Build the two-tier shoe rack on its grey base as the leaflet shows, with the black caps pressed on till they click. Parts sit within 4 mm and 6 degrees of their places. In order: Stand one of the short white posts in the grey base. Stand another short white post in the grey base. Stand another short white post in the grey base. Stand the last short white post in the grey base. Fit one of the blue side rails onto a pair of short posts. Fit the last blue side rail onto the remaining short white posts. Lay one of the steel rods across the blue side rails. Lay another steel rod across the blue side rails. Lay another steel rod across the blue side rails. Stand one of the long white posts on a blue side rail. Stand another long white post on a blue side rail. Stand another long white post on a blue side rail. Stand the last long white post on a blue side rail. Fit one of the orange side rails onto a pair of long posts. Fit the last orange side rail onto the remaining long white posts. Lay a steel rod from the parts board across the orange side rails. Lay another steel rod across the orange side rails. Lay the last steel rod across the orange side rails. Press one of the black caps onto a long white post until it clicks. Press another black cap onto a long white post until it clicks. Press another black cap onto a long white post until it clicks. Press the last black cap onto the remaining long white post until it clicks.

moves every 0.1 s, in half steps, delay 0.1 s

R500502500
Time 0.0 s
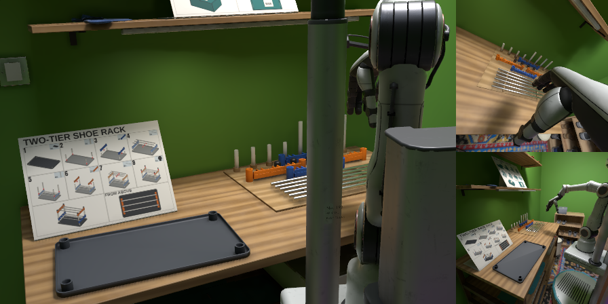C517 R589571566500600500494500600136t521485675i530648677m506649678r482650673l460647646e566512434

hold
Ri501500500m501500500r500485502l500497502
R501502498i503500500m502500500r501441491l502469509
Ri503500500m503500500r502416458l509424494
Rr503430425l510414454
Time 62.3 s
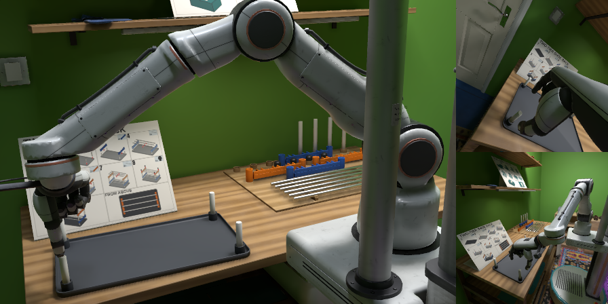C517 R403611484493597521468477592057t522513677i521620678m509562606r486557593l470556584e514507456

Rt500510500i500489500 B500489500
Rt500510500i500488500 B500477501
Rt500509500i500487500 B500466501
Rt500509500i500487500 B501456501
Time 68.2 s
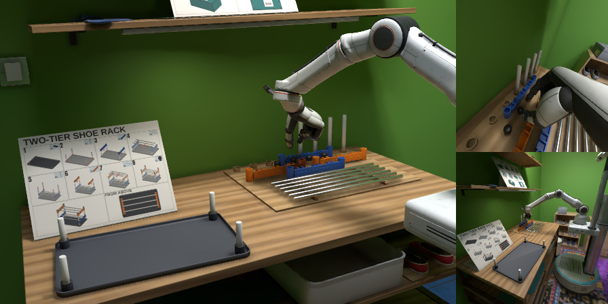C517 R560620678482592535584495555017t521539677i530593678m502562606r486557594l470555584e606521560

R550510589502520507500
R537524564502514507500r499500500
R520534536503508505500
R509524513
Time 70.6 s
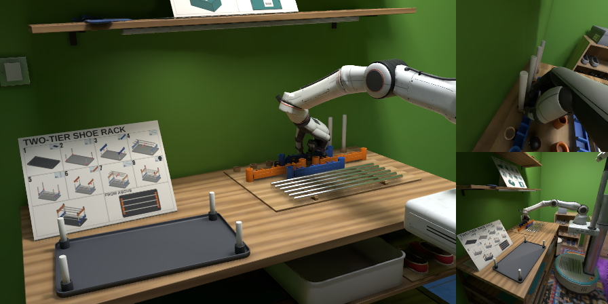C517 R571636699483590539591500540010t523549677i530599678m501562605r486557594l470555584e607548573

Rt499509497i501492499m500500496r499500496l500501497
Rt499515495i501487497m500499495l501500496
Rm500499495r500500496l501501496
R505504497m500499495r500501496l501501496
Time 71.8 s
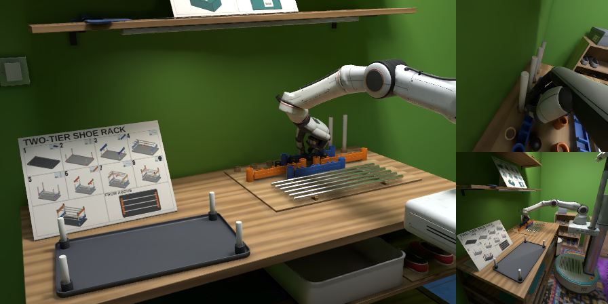C517 R571635699483590539591499540000t522556674i526593677m507561591r485559581l469559573e607548573

R502484499t499503499i498499500r500502499
R501482498t499501500i498500500
R501478498t500503500i499498500m501501500
R502478499t499489504i498508503m500498516r500497514l502496512
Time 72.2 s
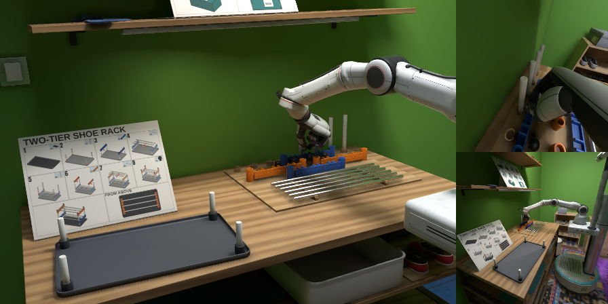C517 R571632699483591539592500540000t523563673i524587675m508563589r486560580l469559572e607546573

R502486499t499493504i498505503m501498516
Rt499495503i498502502r500498511l501498510
Rt499502501i499496500m500501504
Rt500503500i500494500
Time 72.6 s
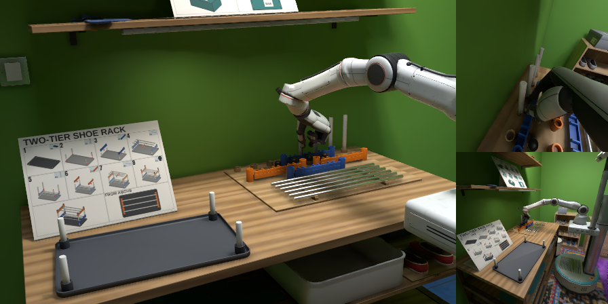C517 R571629699483591539592500540000t522556677i522593678m509561604r486557593l470555584e608544572

Ri500494500
Ri500494500
Rt500501500i501494500
Ri501494500
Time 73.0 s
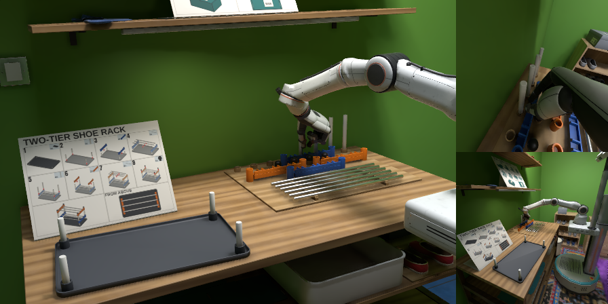C517 R571629699483591539592500540000t521559677i522586678m509562605r486557594l470555585e608544572

R503496497t500490500i500500499
R507480496t500484500i499507500
R511472497500502500500t500482500i498512500
R514484496
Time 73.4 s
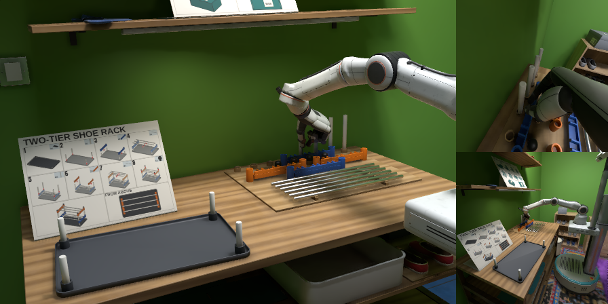C517 R572627698483590539592499540000t521551677i523583678m509562606r486557594l470555585e608542572

R512502495499502502500
R507506498
hold
hold
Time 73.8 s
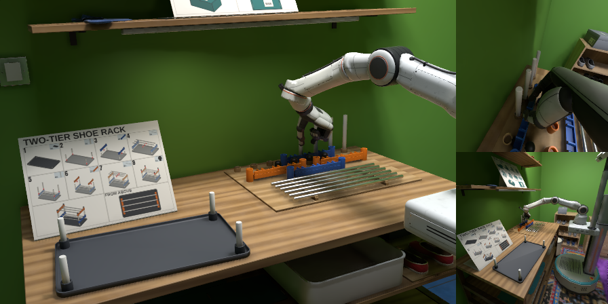C517 R573625698483590539592500539015t521540677i521592678m509562606r486557594l470555585e609540572

Ri501501500
R501508498
R501528498m499500500
R501548498
R502554499
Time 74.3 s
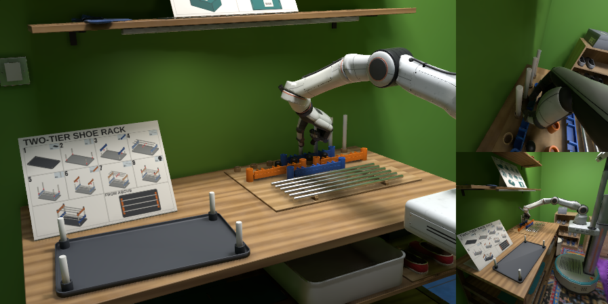C517 R573628698483590539592500539016t521540677i523592678m508562606r486557594l470555585e608541572

R502542499500500500500
R502522499
hold
Ri500501500
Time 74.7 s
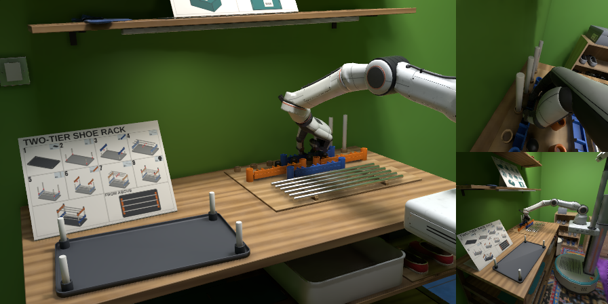C517 R573636698483591539592500539015t522540677i523592678m508562606r486557594l470555585e608546573

Rt499501500i500499500
Rt500505500i501496500m499500500
hold
Ri500496500
Rt499505500i499500500
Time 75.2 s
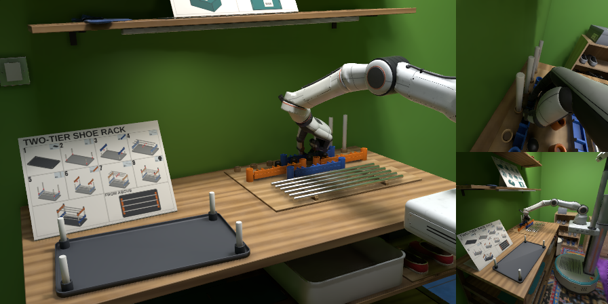C517 R573636698483591539592501539012t522543677i524590678m507562606r486557594l470555585e608546573

Rm501500500
Rt499505500
Rt499505500i499500500
Rt498506500i498500500m501500500
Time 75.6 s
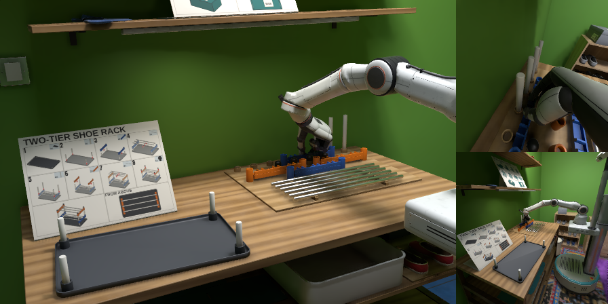C517 R573636698483591539592501539008t523547677i523591679m508562606r486557594l470555585e608546573

Rt499504498i499494498m501500499
Rt500509497i501488497m501500496r500500496l500501497
Rt500514495i502483495m500499495l501500496
Rt500515495m500500495r500500496l501501496
R503506497t500516495m500500495r500500496l501501496
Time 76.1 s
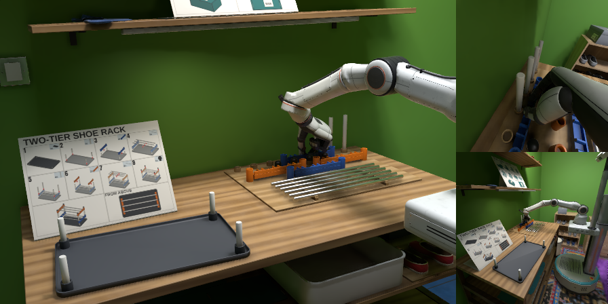C517 R573636698483590539592501539005t523548677i522588678m509562602r486557590l470556581e608547573

Rm500500496r500500496
R503500497m500500496r500501496l501501497
R503492497m500500496r500501496l500501497
R503486497t499514496i502486496m500500496r500501496l500501497
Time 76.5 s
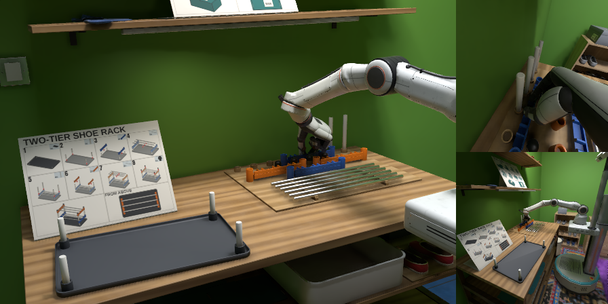C517 R573636698483591539592500539005t522548677i522588678m509562596r486558586l470557577e608546573

R502480499t500510497i502491497m500500496r500501496l500501497
R502480499t500507498i501494498m500500496l500501497
R502478499m500501497r499502498
R502476499t501509498i501491498m500501497r499502498
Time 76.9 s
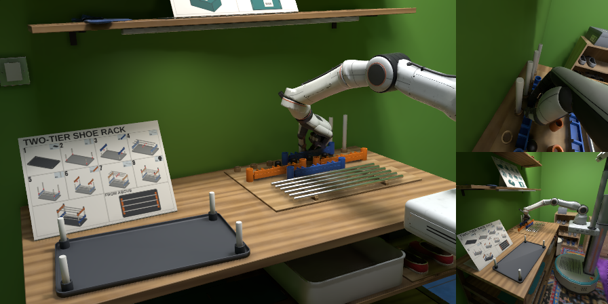C517 R573632698483591539592500539006t521548677i522589678m510562592r486559581l469559574e608544573

R501474498t501510497i501489497
R501472498t502512497i502488497r500501499
R501470498t502513496i502487496
R502472499t502515496i503485496
